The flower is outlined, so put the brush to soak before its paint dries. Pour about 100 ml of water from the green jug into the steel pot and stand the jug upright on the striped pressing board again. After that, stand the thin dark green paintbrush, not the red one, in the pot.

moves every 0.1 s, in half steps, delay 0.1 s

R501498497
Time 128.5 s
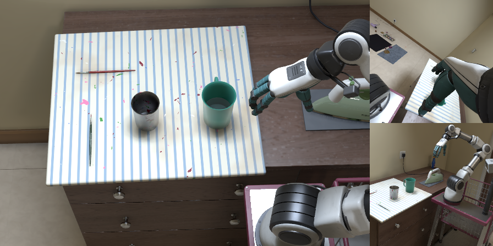C559 R550780431500600500400500496096t515488623i521606624m504606625r487607622e643763377

R500500500498496501500
R495506504496490499500
R491514510494480500500
R484522516491472499500
R481526519489466498500
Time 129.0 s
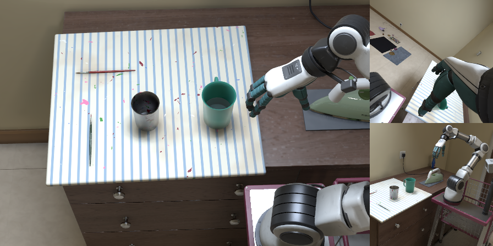C559 R548782432501600496401500486096t515488623i521606624m504606625r487607622e643762382

R479528520486464496500
R479526520488464496500
R477526520488464496500
R477528519487464494500
R477528519489462493500
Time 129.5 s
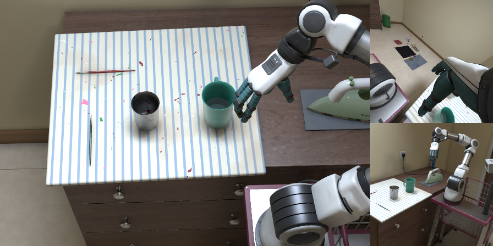C559 R542790438507599486410500456096t515488623i521606624m504606625r487607622e639759405

R477528519489462493500
R477528519489464493500
R477528519490464491500
R477528519492464490500
R477528519492464490500
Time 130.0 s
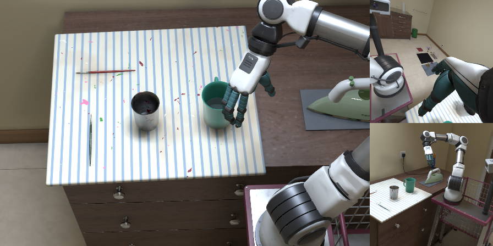C559 R536798443520596481430500429096t515488623i521606624m504606625r487607622e628756429

R477528519492464490500
R476528517492462490500
R476528517494462487500
R478528516495464487500
R478528516496464489500
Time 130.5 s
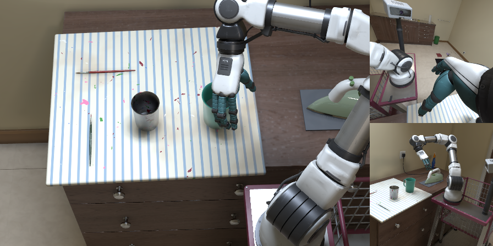C559 R530807449537591484460500408096t515488623i521606624m504606625r487607622e608757452

R476528517496464489500
R475528515497464486500
R477528514499464485500
R477528514500462487500
R478528516500462487500
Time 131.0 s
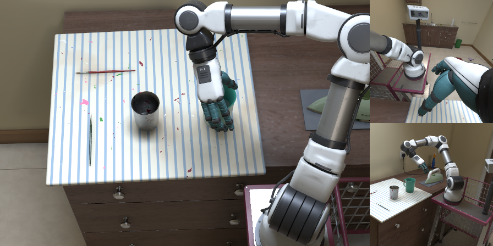C559 R524814454551586496492500400096t515488623i521606624m504606625r487607622e589763467

R477528514500464487500
R477528514502464487500
R477528514502462487500e425512521
R477528514504462486500e418478490
R477528514504462488500e414452466
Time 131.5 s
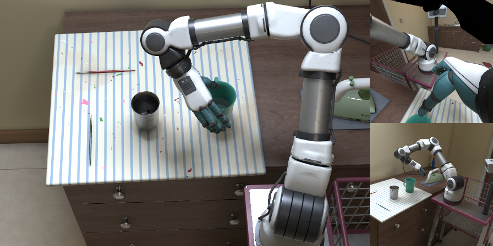C559 R518822459559580513522499402096t515488623i521606624m504606625r487607622e574767475

R481526513506464487500e418452458
R479528513507462489500e420466464
R479528513507464489500e428482474
R479528513507464489500e432492481
R481528513507462489500e439498487
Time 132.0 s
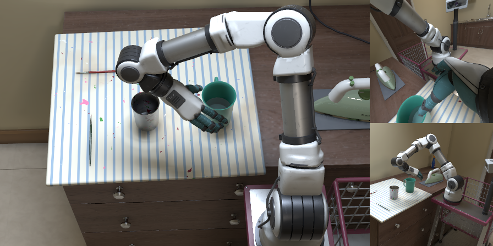C559 R512829464560571536552500414096t515488623i521606624m504606625r487607622e554758466

R481526513509464490500e446504491
R484522510508470493500e458504493
R489516506507478496500e468502492
R494508502504486499500e480498492
R498502501
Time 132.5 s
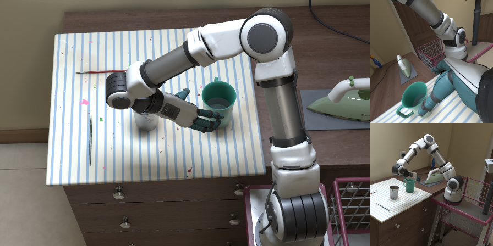C559 R508835468553564555572500431096t515488623i521606624m504606625r487607622e541758464

R502498499500498500500
hold
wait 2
R503496497
R505494496
R505494496
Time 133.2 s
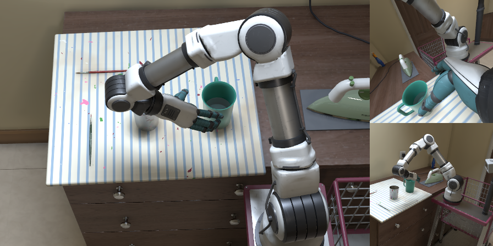C559 R508836468552564556573500432096t515488623i521606624m504606625r487607622e540758463

hold
hold
R508512504e494498496
R515530512e489496493
R522550520e492510507
R525560525e498528526
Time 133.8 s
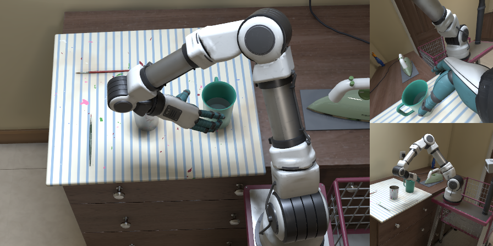C559 R510840469552564556573500432096t515488623i521606624m504606625r487607622e539757463

R529560530e505534534
R532550531e510528530
R529538528
R525530525
R522522520
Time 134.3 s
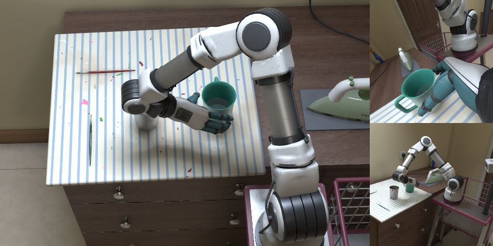C559 R516853477552564556573500432096t515488623i521606624m504606625r487607622e541763469

R520516516
R511508509
R504500501
hold
hold
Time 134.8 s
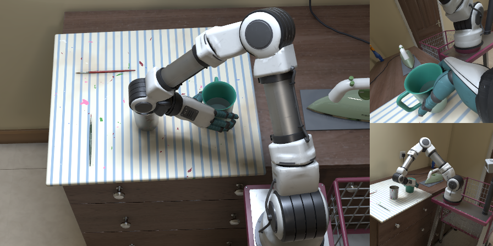C559 R519857480552564556573500432096t515488623i521606624m504606625r487607622e543766471

Rt500505501i500495501m500495500r500495500
hold
Ri500493501m500495500r500495500
Rt500506500i500494500m500495500r500495500
Rt500506500i500495500m500495500r500495500
Rt500506500i500496500m500495500r500495500
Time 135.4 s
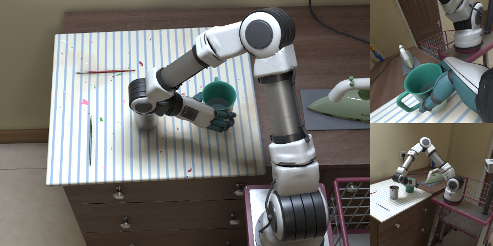C559 R519857480552564556573500432088t515495624i521596626m504599625r488599622e543766471

Rt500499500i500495500m500495500r500495500
Ri500495500m500495500r500495500
Ri500501500m500495500r500495500
Ri500502500m500495500r500495500
Rm500495500r500495500
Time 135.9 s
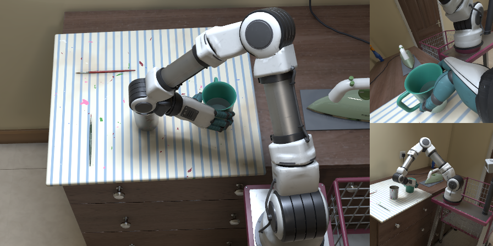C559 R519857480552564556573500432083t515495624i521593625m504592625r488592622e543766471

Rt500502500m499500500
Rt500512502i500494501m500498500
Rt501522502i500489501m500495500
Rt501528501i500485501m501492500
Rt501525500m500491499
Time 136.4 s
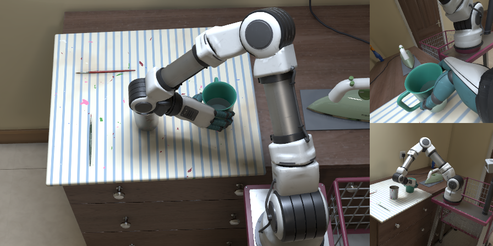C559 R519857480552564556573500432078t515499625i521592626m504591625r488588622e543766471

Rm500490499
Ri499486500
R503494497
R504480499
R502462499
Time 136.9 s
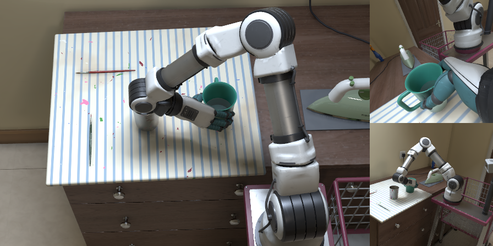C559 R519856480552564556573500432077t514500625i521592626m504591625r488588622e543765471

R501436497
R498416494e518452460
R489402491499496503500e515442444
R474400486498492505500e500432426
R456408477494486508500e491442429
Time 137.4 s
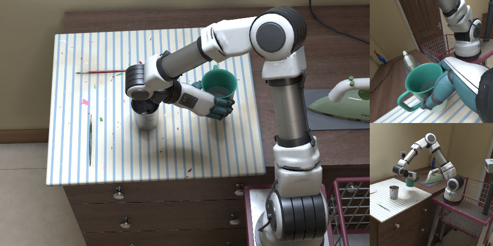C559 R517836479549566556575500434077t514500625i521592626m504591625r488588622e547752459

R438422466491480511500e486462446
R425448460490476514500e475476458
R415466455488474515500e463482460
R412478452486472515500e460494476
R408484453484472516500e462506494
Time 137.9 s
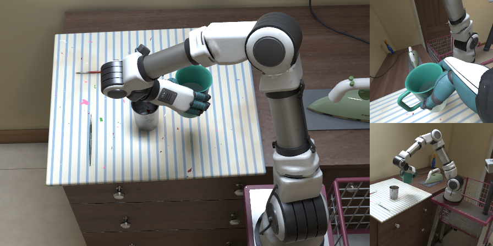C559 R498824471531575558586504449077t514500625i521592626m504591625r488588622e542745448

R410488454484472514500e463514504
R412490454482470515500e462516507
R415492455479470513500e463518508
R419496460477470514500e465522514
R432508468475472515500e475524521
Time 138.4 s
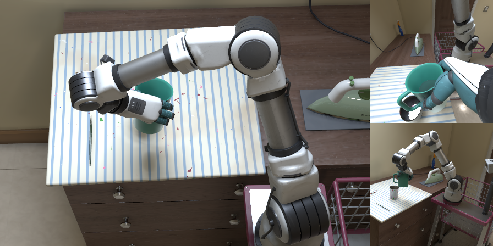C559 R472823458505588547596509473077t514500625i521592626m504591625r488588622e531749449

R450520477472476516500e489526529
R475534489469482515500e507526540
R494546500467486514500
R506550506467488514500e530540562
R509544508470490512500e531542559
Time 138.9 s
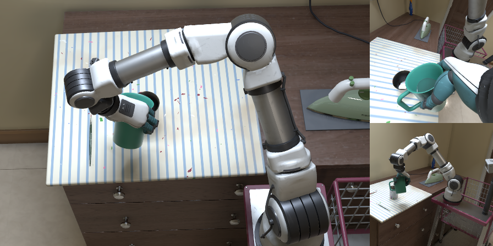C559 R464833456489596524598515485077t515500625i521592626m504591625r488588622e531755457

R511534507478494510500
R508522506485496505500
hold
R504500499496498501500
hold
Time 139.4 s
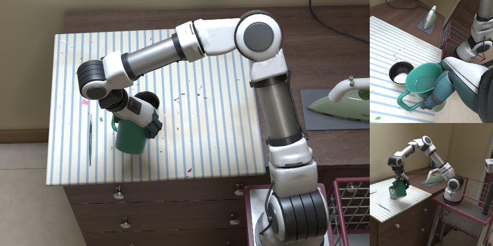C559 R465840457483598509597519487077t515500625i521592626m504591625r488588622e537762466

hold
hold
hold
hold
R503496501492498501500t500522500
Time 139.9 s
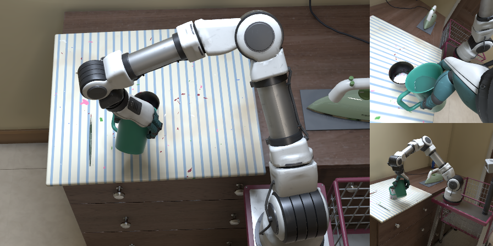C559 R465840457482598509597519487077t515500625i521592626m504591625r488588622e537762467

R503496503486498503500
R502496506480498505500
R502496506479500505500
R502498506481500506500
R503496503483500506500
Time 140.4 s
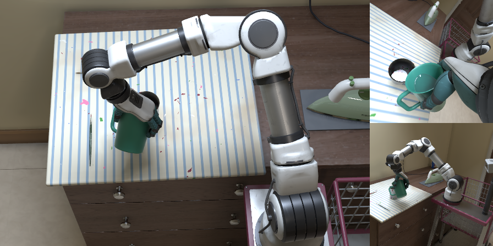C559 R465841458479598495597520486077t515500625i521592626m504591625r488588622e540766471

R503494503485500505500
R503492503487500505500
R503492501489500504500
R503492501491500503500
R503494501492500503500
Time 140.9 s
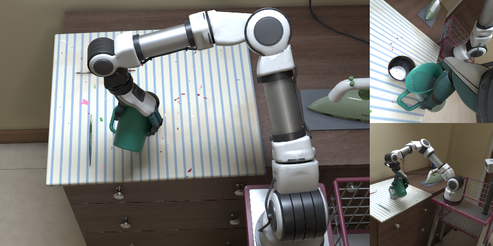C559 R465840458475595483596522483077t515500625i521592626m504591625r488588622e543770475

R504494501492500503500
R504494499492500503500
R504492501492500503500
R502492499494500502500
R503492501494500502500
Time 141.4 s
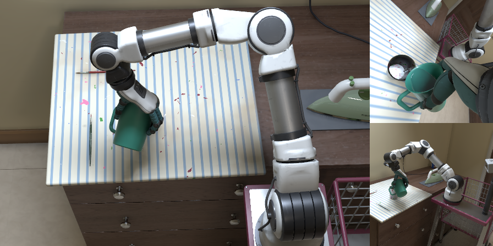C559 R465840458473594477596523482077t515500625i521592626m504591625r488588622e545772477

R503494501494500502500
R503494501494500502500
R502494499494500502500e503504503
R504494501492500503500e505502502
R504494501492500503500e506506504
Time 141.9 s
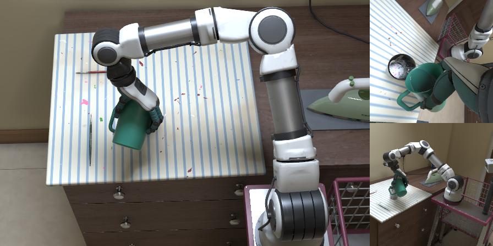C559 R465839459472592473595523481077t515500625i521592626m504591625r488588622e546774478

R504494501495500504500e505512509
R503492501495500504500e505518513
R503492501494500502500e503524516
R503494501492500503500e502528518
R503496501492500503500e504528518
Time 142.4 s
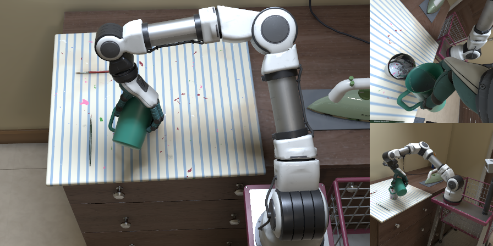C559 R465838459470590467595524479077t515500625i521592626m504591625r488588622e548777480

Re502520512
R503494497
R503494497
hold
hold
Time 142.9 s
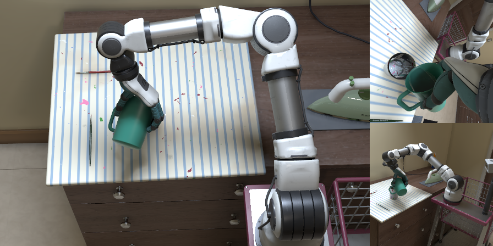C559 R465838459469589465595524479077t515500625i521592626m504591625r488588622e549780483

R501496496506500498500
R502496493513500495500
R500498487523500494500
R500500487531500492500t499522500i500485500
R497500486535500490500
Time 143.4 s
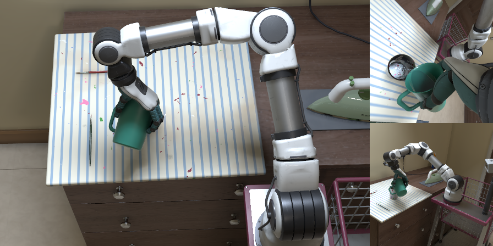C559 R465839458474594478596523482077t515500625i521592626m504591625r488588622e545775479

R497498486538500487500
R497488486538502487500
R497472484538504489500
R494452483538506489500
R492440484538510487500
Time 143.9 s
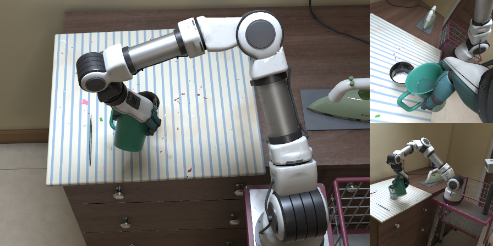C559 R464836457483598508597518487077t514500625i521592626m504591625r488588622e538766471

R501440489535512486500
R511446496533516486500t502522500e478460448
R532458506532518487500e495456447
R549470515529522486500e508450442
R570484527527526487500e522456454
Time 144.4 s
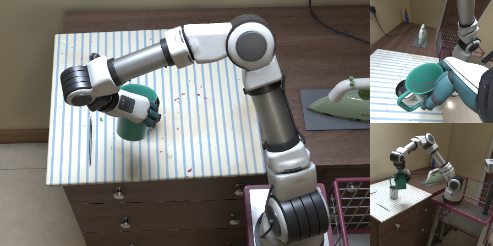C559 R468824458499592538597511478077t514499624i521592626m504591625r488588622e531755457

R584494535523528486500e531470474
R592502540521530487500e537480490
R592504540518530485500e536484494
R596504541518530485500e534486495
R594506540516528484500t503522501e532490500
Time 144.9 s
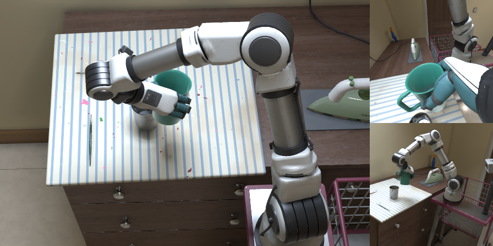C559 R490824468522582553589505455077t514499624i521591626m504591625r488588622e539746449

R595510542516528484500e529496505
R592516540516528484500e525502512
R586532536514524485500e519512523
R574552532510520486500e508522535
R552576522507514489500e493538549
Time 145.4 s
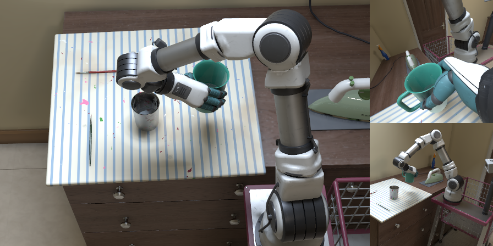C559 R514830478545570555577500436077t515499625i521591625m504590625r488588622e547746451

R529588509504508494500e481548555
R511582501e477548550
R504568499e485548549
R501548497e493542541
R501538497e493532530
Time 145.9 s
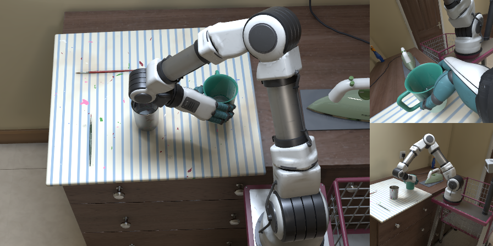C559 R520850481551567554574499432077t515499625i521591625m504590625r488588622e544757463

R501528497
R501522497
R501514497
Rt500523501
hold
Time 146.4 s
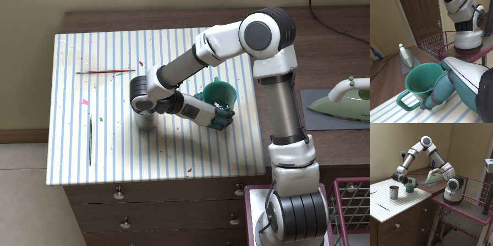C559 R519857481551567554574499432077t516499625i521591625m504590625r488588622e542762469

hold
hold
hold
Rt500518501i500489501m501493500
Rt500507501i500496501m500497500
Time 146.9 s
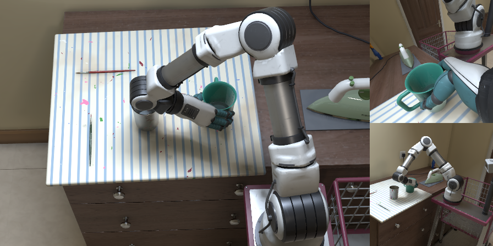C559 R519857480551567554574499432077t515499625i521591625m504590625r488588622e542762469

Rt500499500i500501500m500501500r500501500
Rt500497500i500503500m500503500r500503500
Rt500495500i500504500m500505500r500506500
Rt500490498i500513498m500516499r500515500
Rt500492498i500513497m500513499
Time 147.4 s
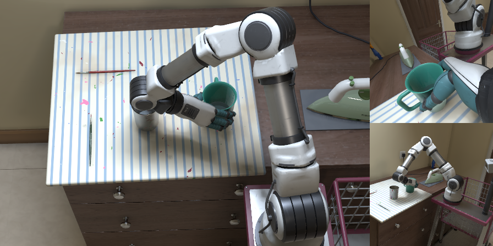C559 R519857480551567554574499432087t515494625i521596626m504595626r488592622e542762469

Ri500511497m500509500
Ri500506497r500506500
Ri500500501r500504500
Ri500497501
Ri500497502
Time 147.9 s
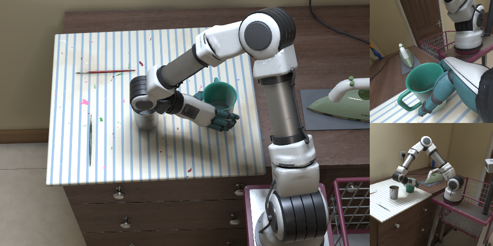C559 R519857481551567554574499432096t515488623i521608623m504607626r487607622e542762469

Ri500498501
hold
Ri500498501
hold
hold
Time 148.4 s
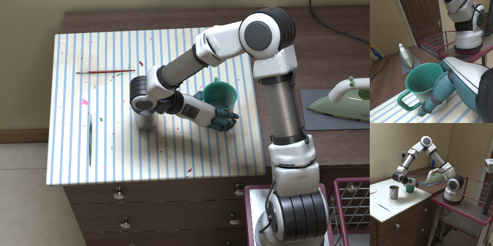C559 R519857480551567554574499432096t515487623i521606624m504607626r487607622e542762469

hold
hold
hold
hold
hold
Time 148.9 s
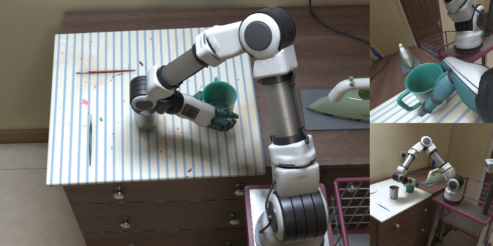C559 R519857480551567554574499432096t515487623i521605624m504607626r487607622e542762469

hold
hold
hold
Ri500501500
hold
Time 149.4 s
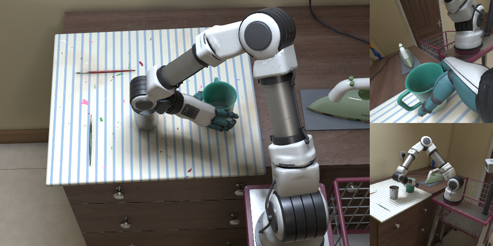C559 R519857480551567554574499432096t515488623i521605624m504607626r487607622e542762469

hold
hold
hold
hold
hold
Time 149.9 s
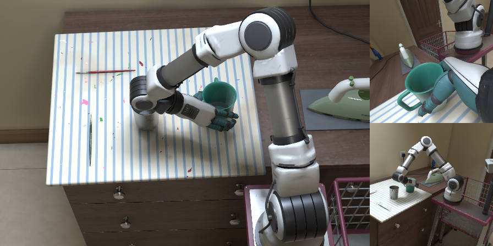C559 R519857480551567554574499432096t515488623i521605625m504607626r487607622e542762469

Ri501502499
hold
hold
Ri500504499
hold
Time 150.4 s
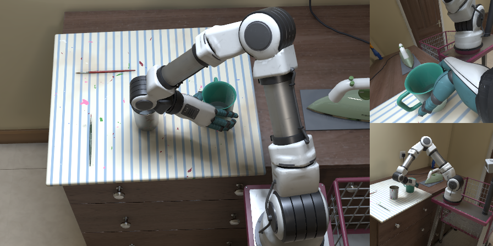C559 R519857480551567554574499432096t515488623i522603625m504607626r487607622e542762469

Ri500505498
hold
hold
Ri499500500
Ri499499501
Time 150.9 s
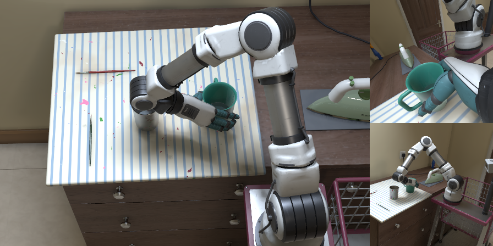C559 R519857481551567554574499432096t515487623i521609623m504607626r487607622e542762469

hold
Ri500497501
hold
hold
hold
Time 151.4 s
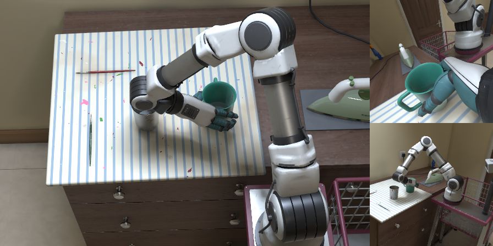C559 R519857480551567554574499432096t515487623i521603625m504607626r487607622e542762469

Ri501503499
Ri501504499
hold
R501496497i501503499
R494484487i500502499
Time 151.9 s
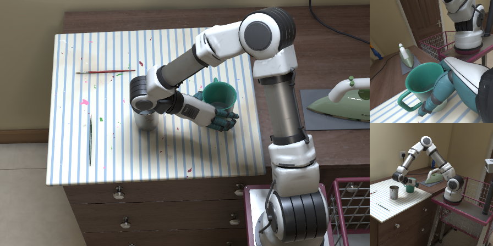C559 R519857481551567554574499432096t515488623i521606624m504607626r487607622e542762469

R484470478
R474454469499500503500i499500500
R472446467495502504500e494472470
R472428467490502508500i500501500e510460461
R478418472486500513500e528454459
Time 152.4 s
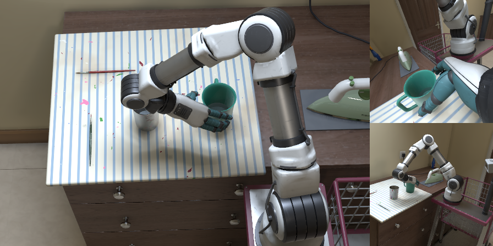C559 R514847474550569552573499432096t515487623i521607624m504607626r487607622e541758464

R484420478484500514500e534458463
R490438484487500511500
R495464491492500507500
hold
hold
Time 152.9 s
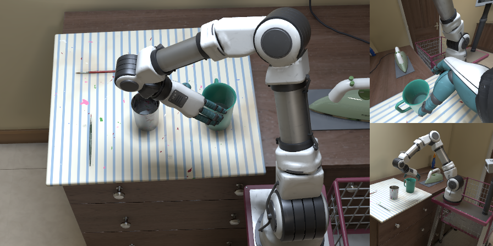C559 R510833470542579544574499432096t515487623i521606624m504607626r487607622e548749455

hold
hold
hold
hold
hold
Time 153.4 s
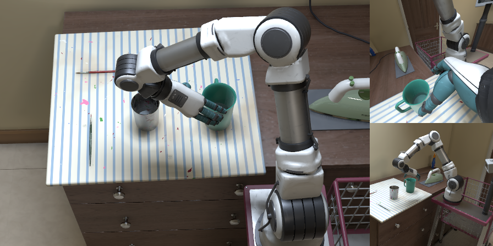C559 R510833470542579544574498432096t515487623i521606624m504607626r487607622e548749455

hold
hold
hold
hold
hold
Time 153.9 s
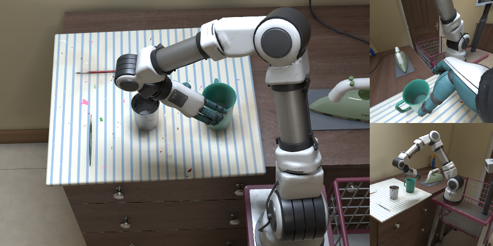C559 R510833470542579544573498432096t515487623i521606624m504607626r487607622e548749455

hold
hold
hold
hold
hold
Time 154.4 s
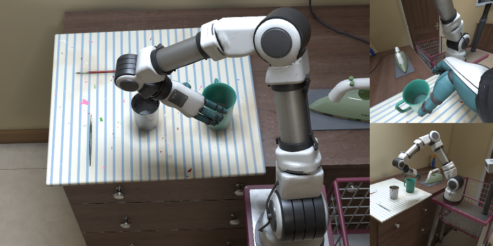C559 R510833470542579544573498432096t515487623i521606624m504607626r487607622e548749455

hold
hold
hold
hold
hold
